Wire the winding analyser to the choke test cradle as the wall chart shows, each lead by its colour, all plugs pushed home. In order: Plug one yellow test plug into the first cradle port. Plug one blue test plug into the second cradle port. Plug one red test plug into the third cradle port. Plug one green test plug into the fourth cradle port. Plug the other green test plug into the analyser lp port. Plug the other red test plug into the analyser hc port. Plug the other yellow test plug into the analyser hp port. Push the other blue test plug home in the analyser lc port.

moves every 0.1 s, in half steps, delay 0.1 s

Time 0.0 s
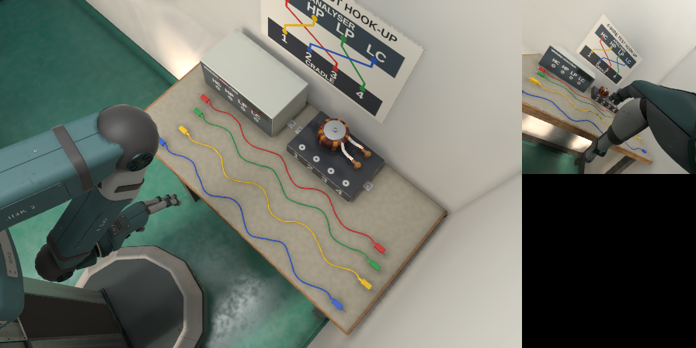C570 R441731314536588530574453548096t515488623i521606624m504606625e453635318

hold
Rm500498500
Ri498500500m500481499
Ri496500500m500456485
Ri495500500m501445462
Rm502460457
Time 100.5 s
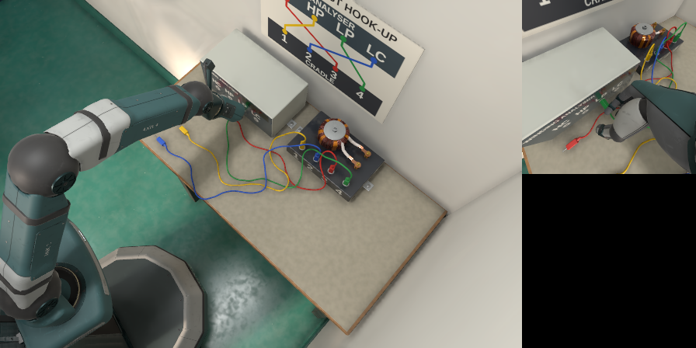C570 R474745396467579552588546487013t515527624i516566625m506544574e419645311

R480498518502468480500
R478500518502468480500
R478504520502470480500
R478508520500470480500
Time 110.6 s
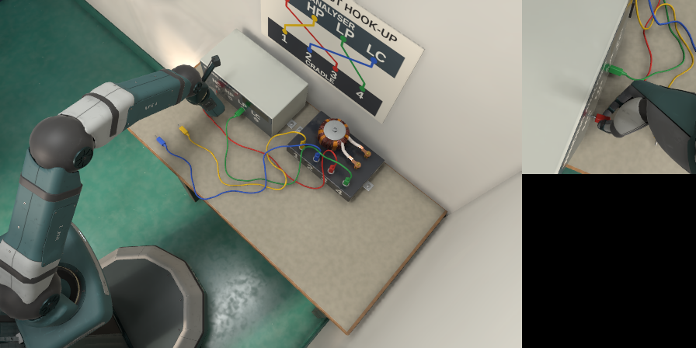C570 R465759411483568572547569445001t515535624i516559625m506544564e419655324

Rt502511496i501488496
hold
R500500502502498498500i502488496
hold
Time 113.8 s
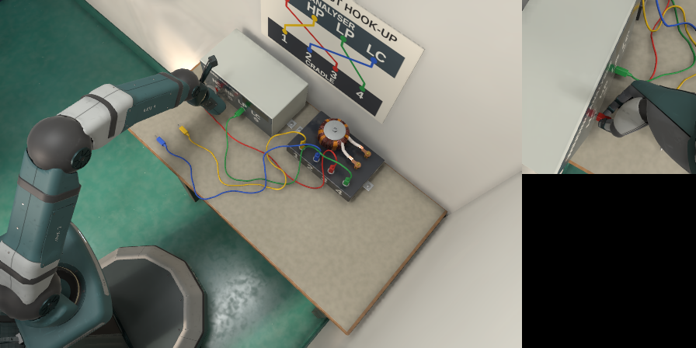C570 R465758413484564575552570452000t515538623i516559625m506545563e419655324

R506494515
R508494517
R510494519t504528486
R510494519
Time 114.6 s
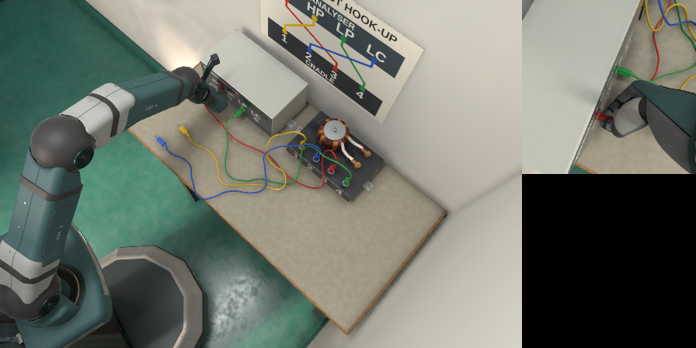C570 R467758415484563576552571452000t512540622i516561626m506545563e419656325

R505494511
R503496506
R500498502
R500500500
R500500500
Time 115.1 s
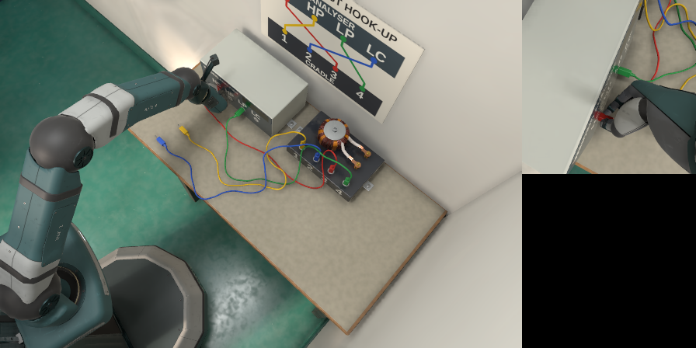C570 R466758414485563576552571452000t513539623i516561626m506545563e419655324

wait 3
Rt502514495i502483494
Rt499500500i500499500
Rt500498500i500502500
Rt500496500i500504500
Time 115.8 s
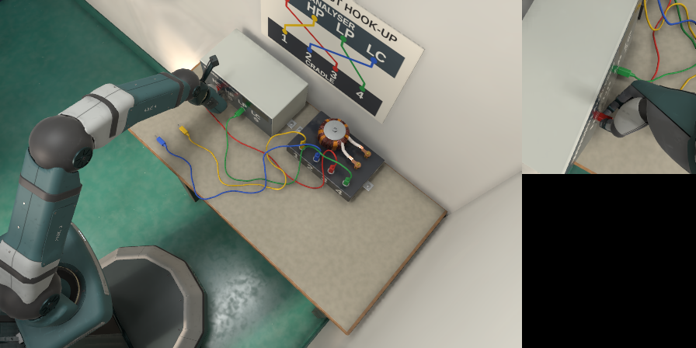C570 R466758414485562577553571453001t513537623i516562626m506545563e419655324

Rt501493500i500505499m500500502
Rt502492501m500497504
Ri499501500m500499509
Ri499499500m500500508
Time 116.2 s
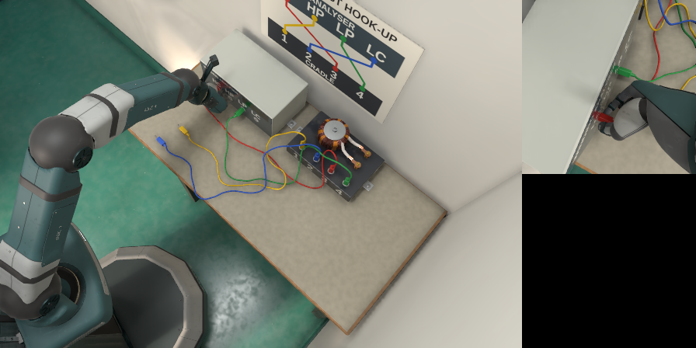C570 R466758415485562577553571453009t514530624i516567625m506543566e419655324

R501494494m500501505
R500486482500502500500m500500502
R495476471m500500502
R488470464
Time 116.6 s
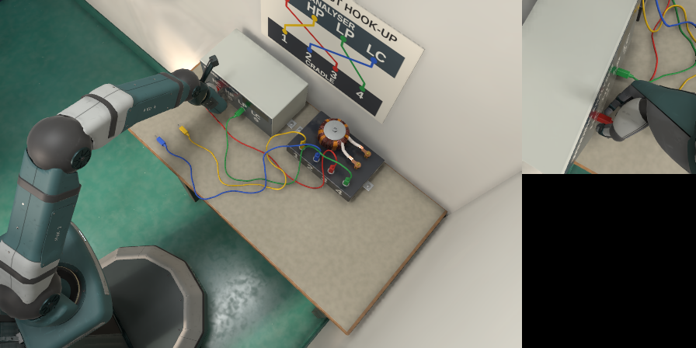C570 R466756412485562577552571452011t515529624i515566626m507543572e418652321

R484470466
R485476472
R490484481
hold
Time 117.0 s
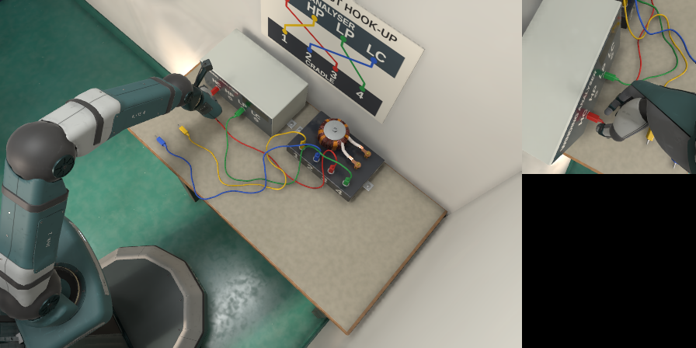C570 R463750405486562577552571452011t515529624i515566625m507543574e415646316

hold
hold
hold
hold
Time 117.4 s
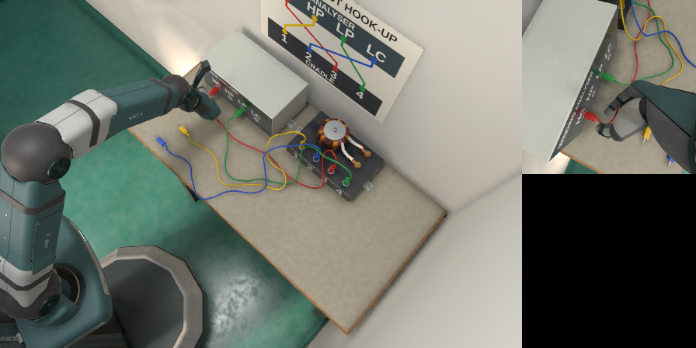C570 R463750405486562577552571452011t515529624i515566625m507543574e415646316

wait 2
R495494493501490494500t500499500i500501500
R491488487499478488500
R488486481500472484500
R488488481500470484500
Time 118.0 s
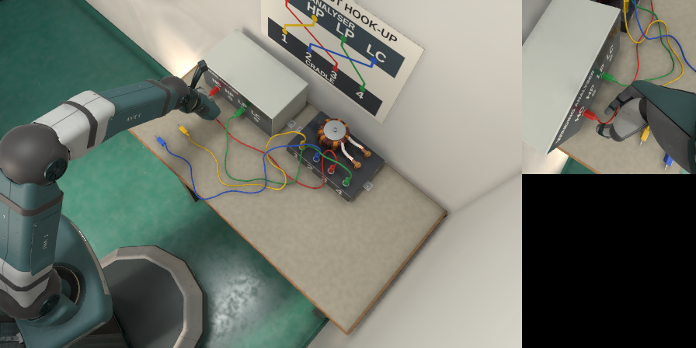C570 R462748403481563575561568458012t515528624i515567626m507543574e414644313

R488490483498470482500
R490490483498468482500
R488492481498470482500
R488492481498470482500
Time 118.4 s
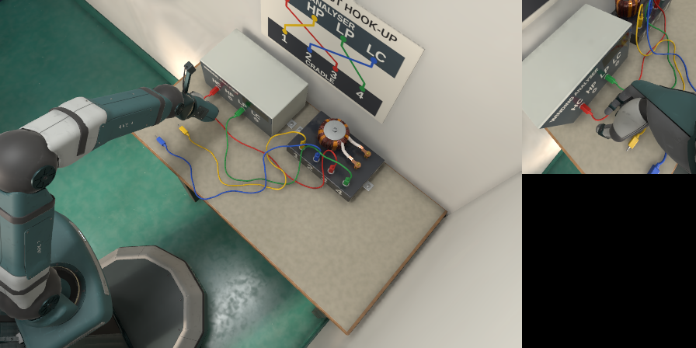C570 R459746398472567568579557476012t515528624i515567626m507543574e412640309

R488494483498470482500
R488494483498470480500
R486498482496470479500
R486498482496470479500
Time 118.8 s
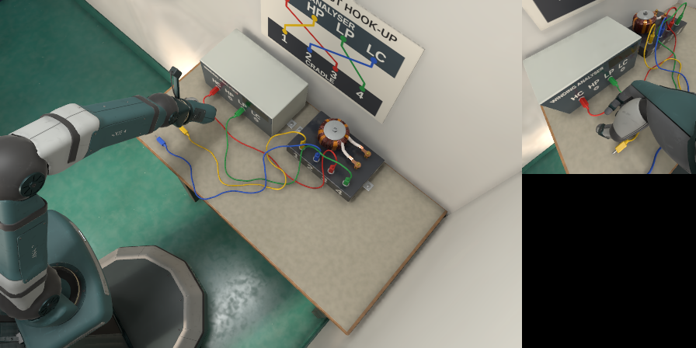C570 R456745394468573561589544494012t515528624i515567626m507543574e410638306

R486502482496470479500
R486504482496472479500
R486506484496472479500
R486508484497472477500
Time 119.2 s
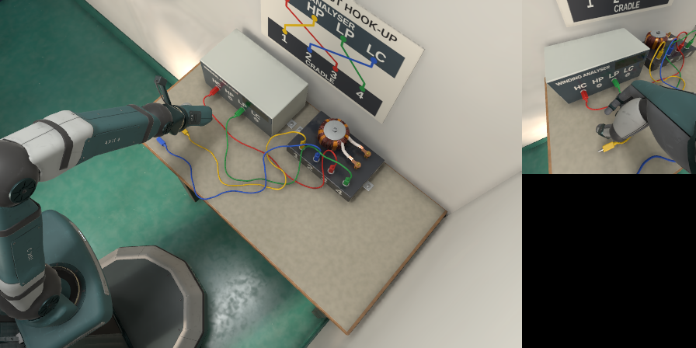C570 R453746391468579553594532510012t515528624i515567626m507543574e408636303

R486512482497472477500
R486514482495472477500
R486516484495472477500
R484518484495472477500
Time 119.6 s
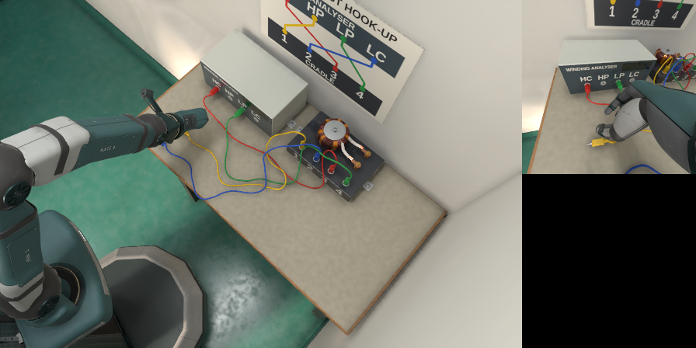C570 R451749387471585544594517529012t515528624i515567626m507543574e408636302

R484520484495474477500
R486520484496476479500
R487520486496478481500
R489518489496482483500
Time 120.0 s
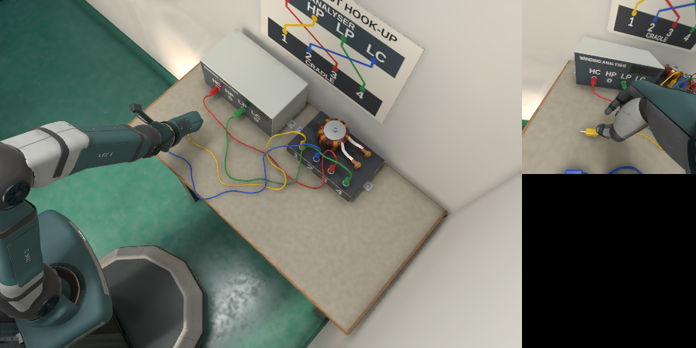C570 R448753383478591536588503547012t515528624i515567626m507543574e407636303

R491512491497486488500
R493510493497490490500
R496506496499494494500
hold
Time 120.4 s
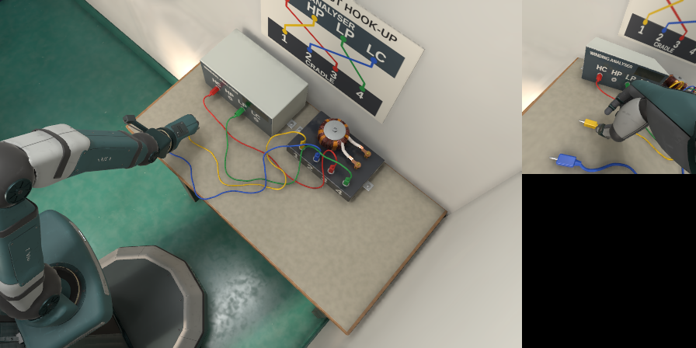C570 R447756381483593532583496555012t515528624i515567626m507543574e408636304

hold
hold
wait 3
R501516508
R500532516
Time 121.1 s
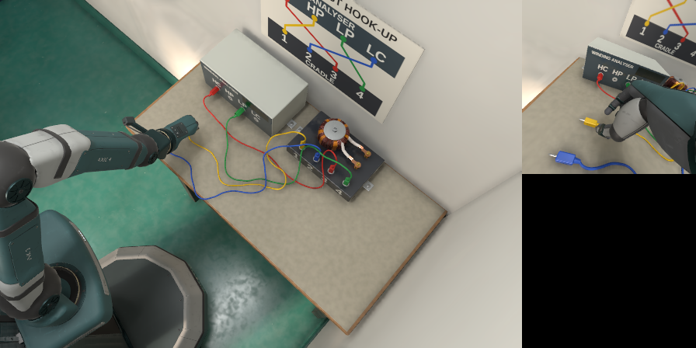C570 R447758382483593532583496556012t515528624i515567626m507543574e408637305

R500538518500500500500
R498534516502498500500
R497530510
R497524508
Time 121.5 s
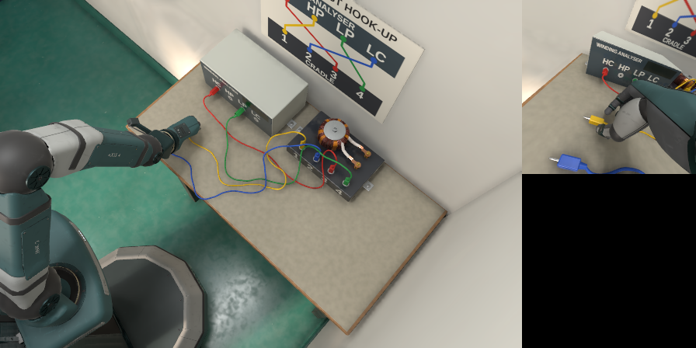C570 R446766385482593532583496556012t515528624i515567626m507543574e411642311

R498512504
R498504502
hold
Rt501499501
hold
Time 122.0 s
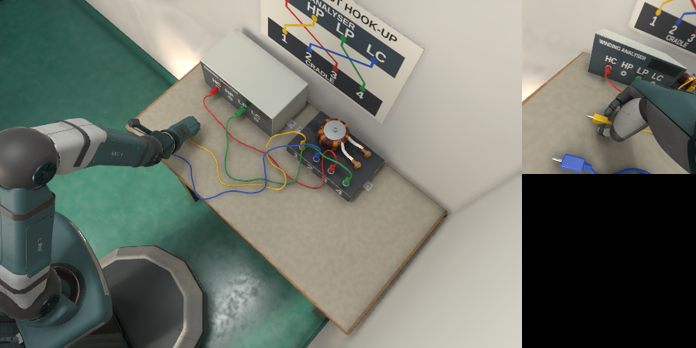C570 R446766385482593532582496557011t514529624i515567626m507543574e412643312

Rt502498501
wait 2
R502504500t501504500i500495500
R502502500
R502502500500500500500i500494500
Rt501505500i501494500
Ri501494500
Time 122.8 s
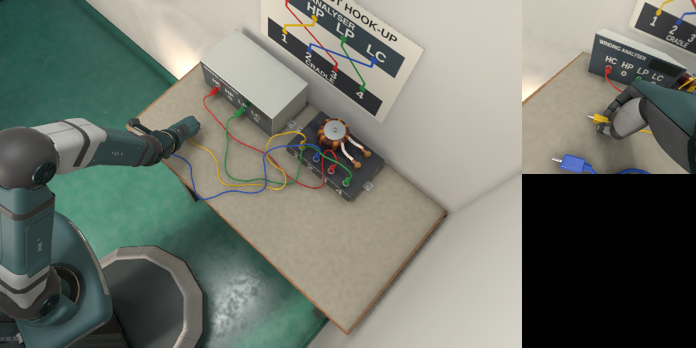C570 R446766385482593532582497557006t515531624i515561626m507543574e412643312

Rt500505500i501494500
Rt500501499i500498499
Rt500506498i501494498
Rt501511496i502490496m500500497
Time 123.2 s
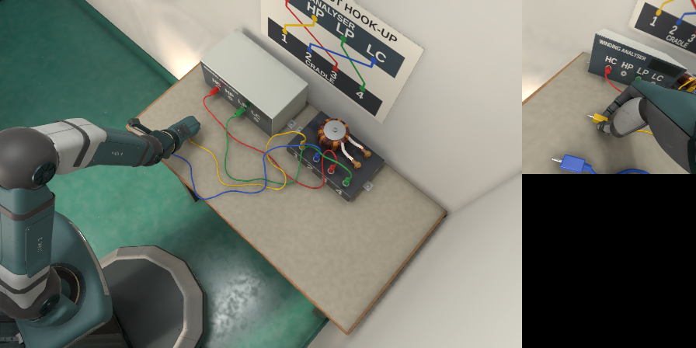C570 R446766385482593532582496557003t515532625i516558626m507543574e412643312

Rt501514496i502488496
Rm500500497
R500496500t500509497i501492497m500500497
R502476500502506504500t500507498i501493498m500500497
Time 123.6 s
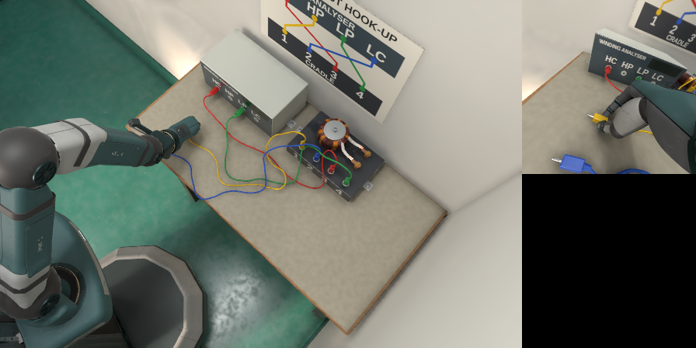C570 R446766385482593532582497557001t516534624i516557626m507543571e412642312

R506454501503512510500t500505499i500495498m500500497
R510440501504518517500m500500497
R514438504504524521500
R517450506505528523500m500501498
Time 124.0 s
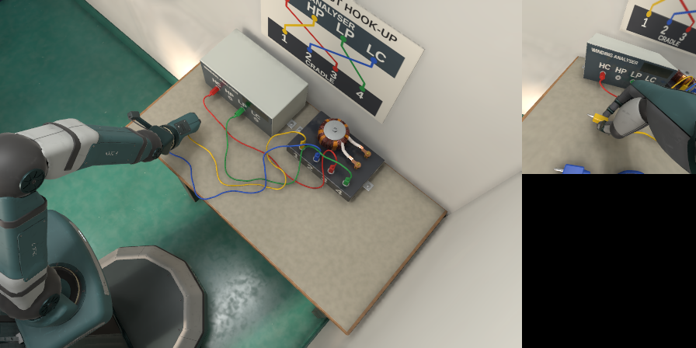C570 R447756386477590536588503548002t515533624i516557625m507544567e408637305

R519464508505530523500
R521482510505530523500
R521492510503530523500
R521496508503530523500t501507498
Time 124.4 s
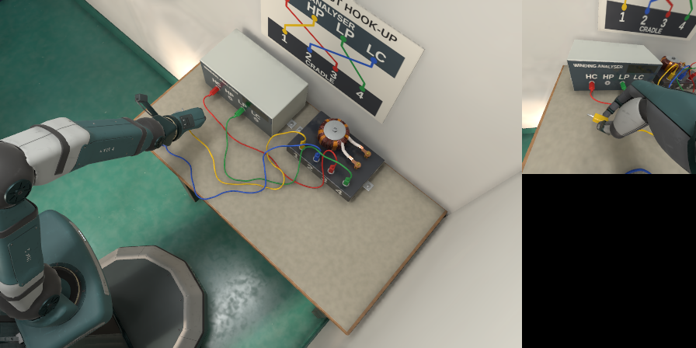C570 R451749388470584546595519526003t515533624i516557625m507545565e408636304

R523498509506530521500t501506498
R523498509506530521500t501507498
R523498509506532521500i501494498
R523498509504532521500t500506499
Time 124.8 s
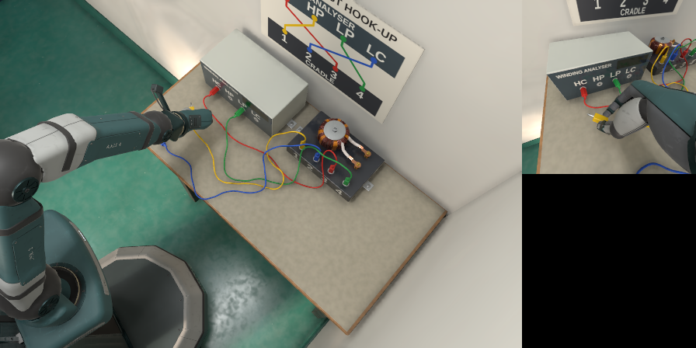C570 R455749391469578555594532508002t515533624i516557625m507545565e410638305

R521500508504530521500t500507498i501493498
R523498511504532521500t501506499i501495499
R523498511504532521500t501507498i501494498
R521500508504532519500t501506498i501494498
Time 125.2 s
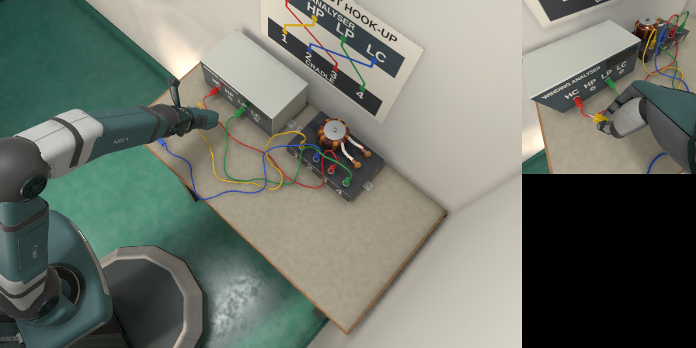C570 R460748393471571564588547488003t515534624i516557626m507545565e412640307

R521500508504532519500t501507498i501493498
R521500510504532519500t501505498i501494498m500500499
R521504510504532519500
R521512510504532519500t501507498i501493498
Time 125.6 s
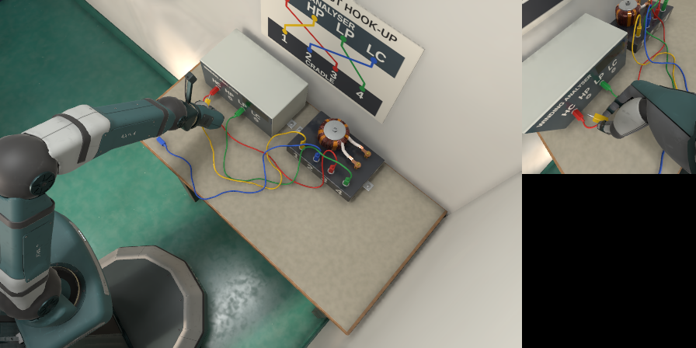C570 R465748396479565573573560468003t515533624i516557625m507545565e414642309

R521520512502532516500i501494498
R519534512502528514500
R515542512503524512500t501506499i501495498
R511540509501518508500t501507499i501493498
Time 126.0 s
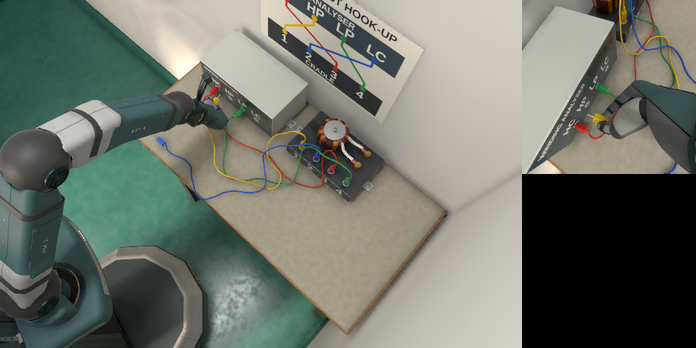C570 R469754399487561578559568457002t515533624i516557625m507545565e418646314

R509534505501512506500t500506499i500495499
R506520503m500500501
R502506500500502502500i501494498
Ri501492498
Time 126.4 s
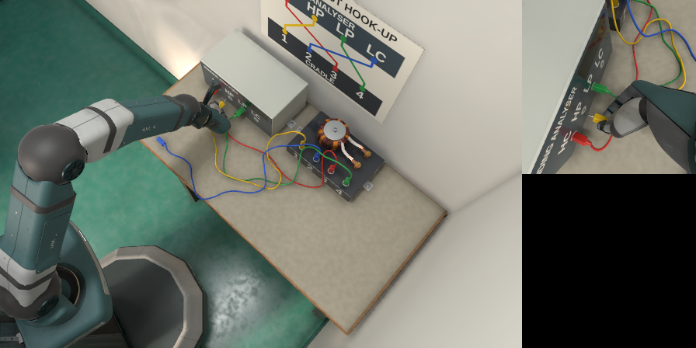C570 R470759400490561579553570452002t515534624i516558626m507545565e420649317

hold
hold
hold
R500500500t500507498
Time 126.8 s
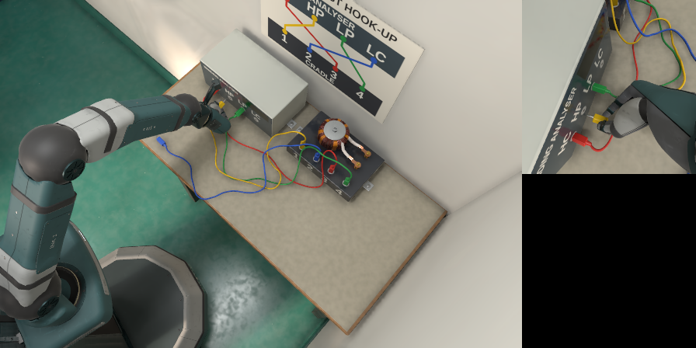C570 R470759400490561579553570452002t515533625i516557626m507545565e420649317

hold
hold
hold
R502504500502504500500
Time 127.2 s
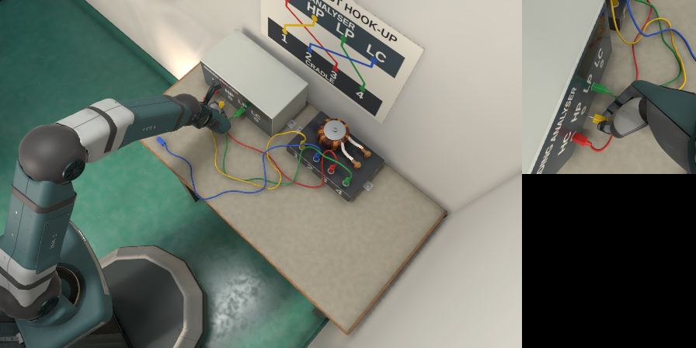C570 R470759400490561579553570452002t514534624i516557626m507545565e420649317

R504506500506510503500
R504506500506510503500
R506504503504508502500
R507502505
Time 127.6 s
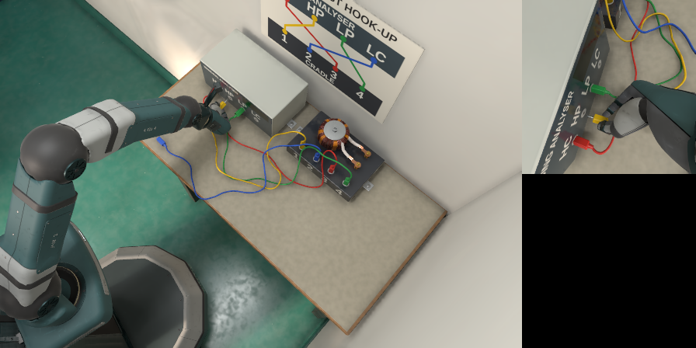C570 R471760400494558581549573451002t514533625i516557626m507545565e420650318

R507500509502502500500
R509500511t501509498i501491497
R509500511t502510497i502490496m500500499
Rt502511497i502489496m500500498
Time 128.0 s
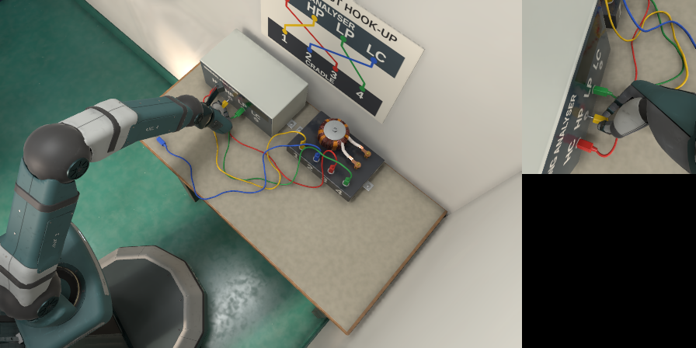C570 R473761401495558582548573451002t514534625i516557626m507545565e421651318

Rt502513497i502488496
Rt502514496i503486495
Rm500500499
hold
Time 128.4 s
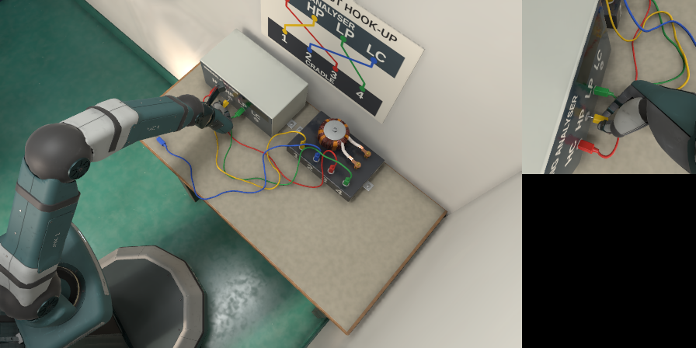C570 R473761402496558582548573451001t514534625i517557626m507545563e421651318

Ri502485495
hold
hold
R504492504506502497500
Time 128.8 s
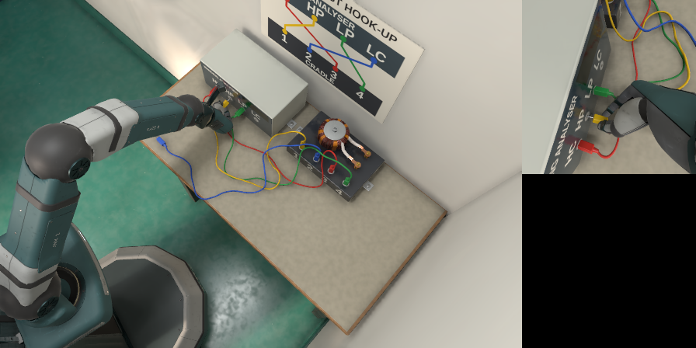C570 R473761402496557582547573451001t514534625i517557626m507545563e421651318

R504490502515506494500
R504490502519510494500
R502494504521512496500
R500496504520514498500
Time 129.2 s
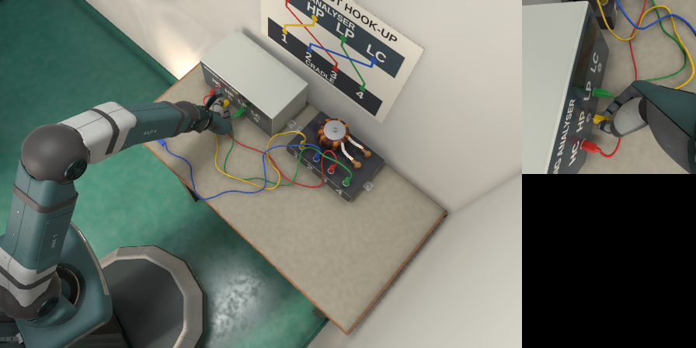C570 R473760401504548588546577456001t514535625i516557626m507545563e420650317

R500498504520514498500
R501498506516512500500
R501500506512508501500
R503498508
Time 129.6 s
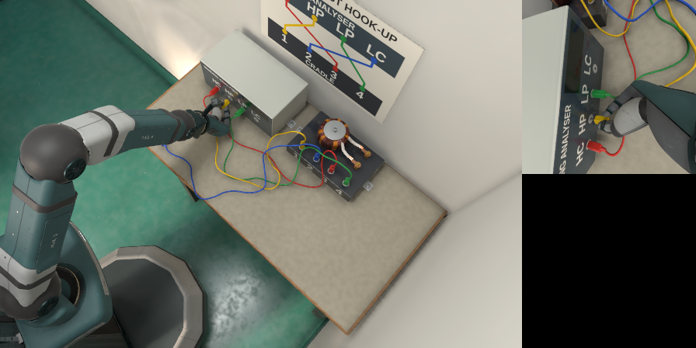C570 R474759402512537592542582461001t514535625i517557626m507545563e420650318

R505496511
R505496509502500498500
hold
R501498506
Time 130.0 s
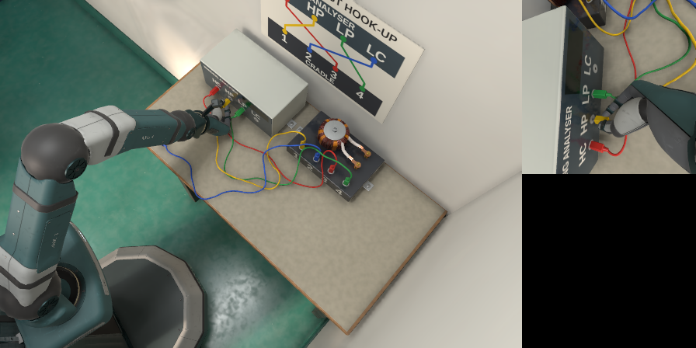C570 R474759402512537592542582462001t514535625i517557626m507545563e420650318

hold
hold
hold
Rt503522492i503477490m500500501
R501496506t505532486i506467483
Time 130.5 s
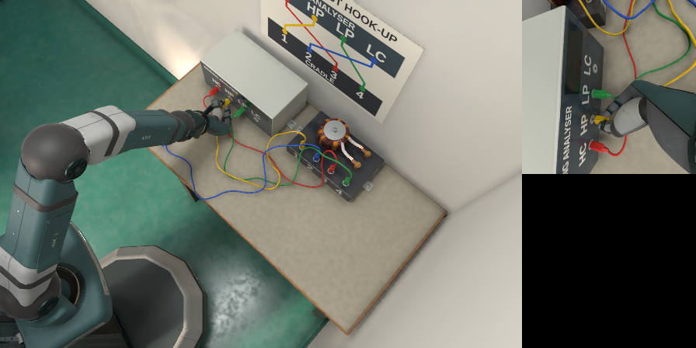C570 R474759402512537592542583462001t514535625i517557626m507545563e420650318

R503494510t505533485i506467482
R506492515500498498500i505466482m500500499
R506492517
R508490519500498498500i507466482
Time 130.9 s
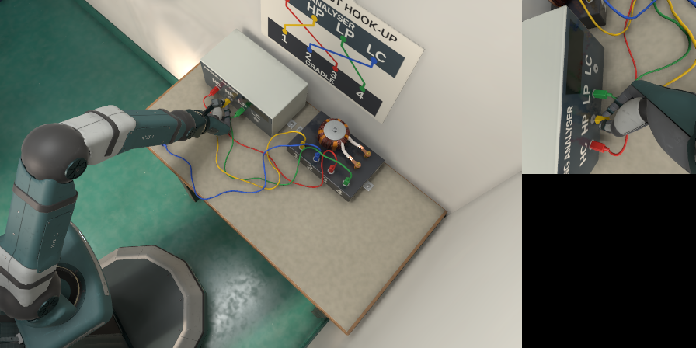C570 R474759403512537592542582461000t513536624i516557626m507545563e420651318

R510490521
R509490523
R511490523
R513490526
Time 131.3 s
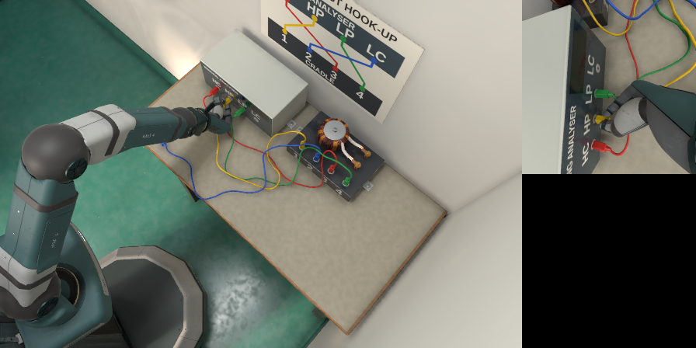C570 R475758404512538592541582461000t513536624i516557626m507545563e420651318

hold
R508490521
R506492517
R505494513
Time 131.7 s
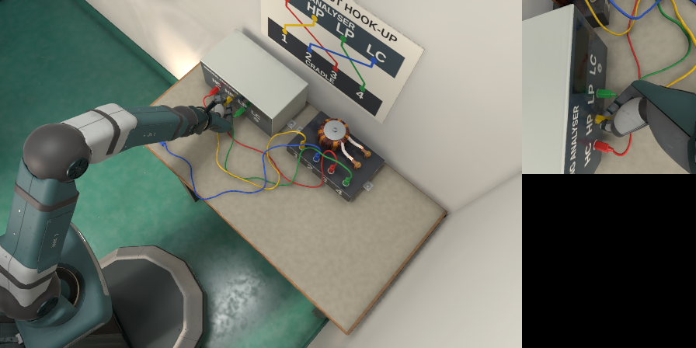C570 R475759404512538592541582461000t513537624i516558626m507545563e420651319

R503496510
R499498506
hold
hold
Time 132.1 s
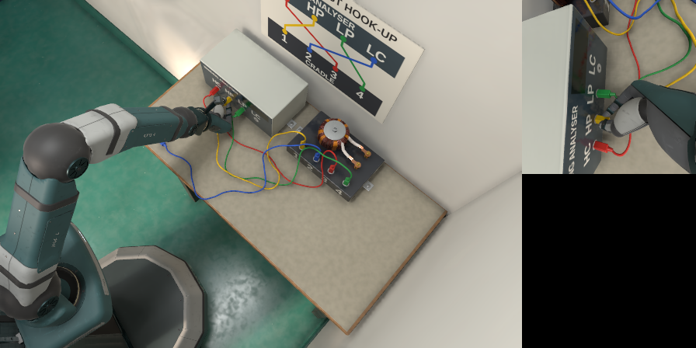C570 R475759404512537592542582461000t514536624i516557626m507545563e420651319

hold
Rt505529487i506469484m500500501
Rt503516494i503483493m500498503
Rt502500499i500500498m500499506
Rt501494500i499506499m499499509
Rt502494500i500507499
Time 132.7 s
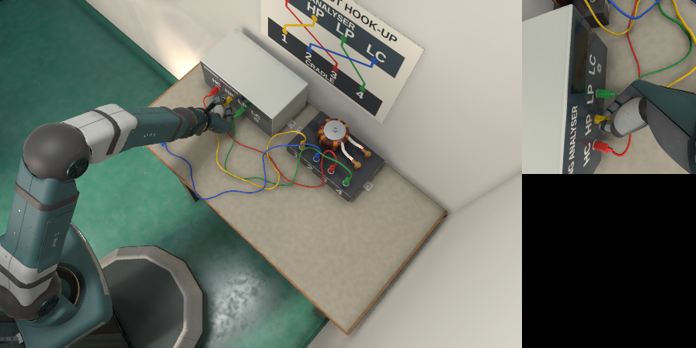C570 R475759404512537592542582461003t514534624i516560625m507543569e420651319

Rt501495500m500500505
Rt501498500i500505500
hold
R496498498t500501500
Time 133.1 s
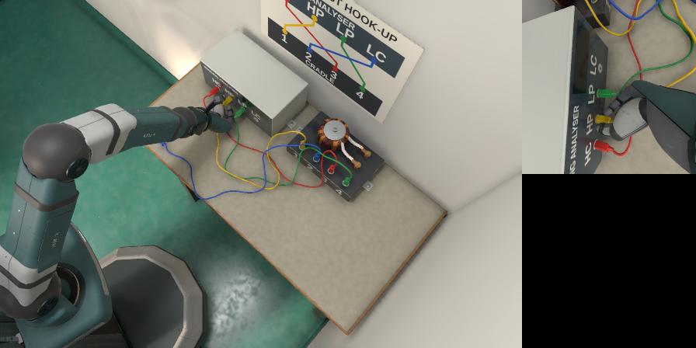C570 R475758404512537592542582461009t515529624i515564625m507543574e420651318

R493490487
R487482474500500500500
R478478461
R475476459i499501501
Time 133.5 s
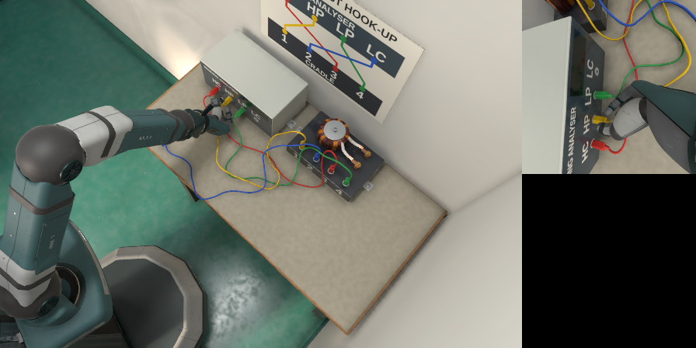C570 R473755399513537592542582461009t515530624i515566625m507543574e418647314

R480480467500500500500i500499500
R486488480i500497500
hold
R498500498
